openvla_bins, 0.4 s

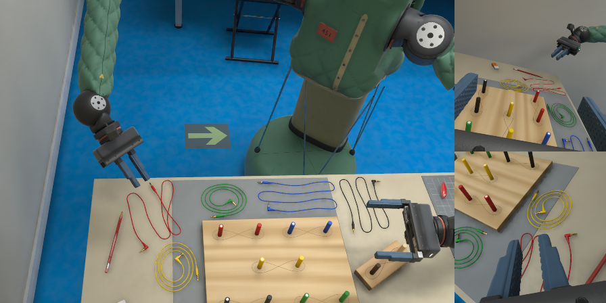R -216 69 1138, 54 83 13, -70 53 -48, 19. L 328 170 1007, -100 -4 0, 3 -83 56, 110. Camera 1122, 9 -60 -79

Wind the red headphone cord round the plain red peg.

121 188 141 168 99 154 45 128 128 128 128 128 128 255
